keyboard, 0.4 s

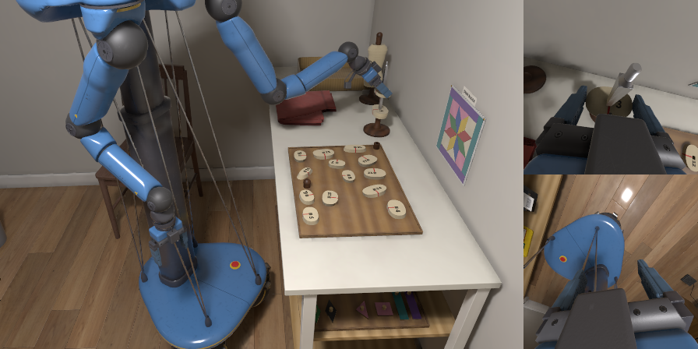R -322 992 957, 0 100 0, -70 0 -72, 94. L 466 692 1533, 71 70 7, 10 0 -100, 84. Base. Camera 1683, -1 58 81, 100 3 0

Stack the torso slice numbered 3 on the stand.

L> f54 x1
